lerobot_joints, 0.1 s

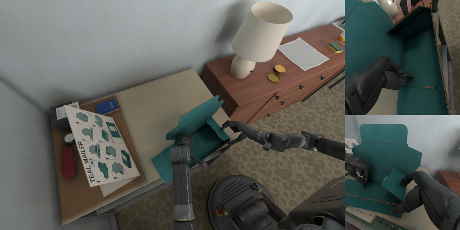R joints 39 15 -62 117 -4 -64 84, 450 109 884, 28 63 -72, 93 -1 35, 68, tips 15 -3 125, 24 80 126, 8 82 124, -10 42 60, -22 40 54. L joints 48 65 -44 98 86 -59 -34, 500 326 845, 11 7 -99, -60 80 -1, 0, tips 15 -40 124, 17 -51 125, 6 -45 63, -10 -43 56, -22 -42 51. Torso joints 243. Base. Camera 308 523 1629, 43 -25 -87, -45 -89 4
{"right_j1.pos": 39.4, "right_j2.pos": 15.2, "right_j3.pos": -61.7, "right_j4.pos": 117.5, "right_j5.pos": -4.4, "right_j6.pos": -63.9, "right_j7.pos": 83.9, "right_grip.pos": 71, "right_thumb_x.pos": 14.8, "right_thumb_y.pos": -2.6, "right_thumb_z.pos": 124.9, "right_index_x.pos": 23.9, "right_index_y.pos": 80.0, "right_index_z.pos": 125.5, "right_middle_x.pos": 8.4, "right_middle_y.pos": 81.6, "right_middle_z.pos": 123.9, "right_ring_x.pos": -9.7, "right_ring_y.pos": 41.6, "right_ring_z.pos": 59.6, "right_little_x.pos": -21.5, "right_little_y.pos": 40.5, "right_little_z.pos": 54.0, "left_j1.pos": 48.2, "left_j2.pos": 65.1, "left_j3.pos": -43.8, "left_j4.pos": 98.2, "left_j5.pos": 86.4, "left_j6.pos": -58.8, "left_j7.pos": -34.4, "left_grip.pos": 0, "left_thumb_x.pos": 15.0, "left_thumb_y.pos": -40.3, "left_thumb_z.pos": 123.7, "left_index_x.pos": 16.9, "left_index_y.pos": -50.9, "left_index_z.pos": 125.0, "left_middle_x.pos": 6.3, "left_middle_y.pos": -45.3, "left_middle_z.pos": 62.9, "left_ring_x.pos": -9.9, "left_ring_y.pos": -43.0, "left_ring_z.pos": 56.0, "left_little_x.pos": -21.9, "left_little_y.pos": -41.5, "left_little_z.pos": 50.8, "t1.pos": 242.8, "forward.pos": 0.0, "left.pos": 0.0, "turn_left.pos": 0.0}

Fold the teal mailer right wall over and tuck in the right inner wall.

{"right_j1.pos": 39.5, "right_j2.pos": 15.0, "right_j3.pos": -61.9, "right_j4.pos": 116.5, "right_j5.pos": -3.2, "right_j6.pos": -64.3, "right_j7.pos": 83.7, "right_grip.pos": 56, "right_thumb_x.pos": 14.8, "right_thumb_y.pos": -2.3, "right_thumb_z.pos": 124.1, "right_index_x.pos": 23.6, "right_index_y.pos": 76.5, "right_index_z.pos": 125.5, "right_middle_x.pos": 7.0, "right_middle_y.pos": 77.8, "right_middle_z.pos": 124.1, "right_ring_x.pos": -9.8, "right_ring_y.pos": 41.7, "right_ring_z.pos": 60.0, "right_little_x.pos": -20.8, "right_little_y.pos": 40.4, "right_little_z.pos": 54.4, "left_j1.pos": 47.8, "left_j2.pos": 64.9, "left_j3.pos": -44.1, "left_j4.pos": 97.8, "left_j5.pos": 86.4, "left_j6.pos": -58.7, "left_j7.pos": -34.8, "left_grip.pos": 0, "left_thumb_x.pos": 23.8, "left_thumb_y.pos": -78.2, "left_thumb_z.pos": 100.8, "left_index_x.pos": 24.9, "left_index_y.pos": -14.9, "left_index_z.pos": 100.0, "left_middle_x.pos": 6.3, "left_middle_y.pos": -44.9, "left_middle_z.pos": 63.2, "left_ring_x.pos": -10.0, "left_ring_y.pos": -43.2, "left_ring_z.pos": 56.0, "left_little_x.pos": -21.4, "left_little_y.pos": -41.0, "left_little_z.pos": 51.1, "t1.pos": 242.2, "forward.pos": -0.1, "left.pos": 0.1, "turn_left.pos": 0.0}
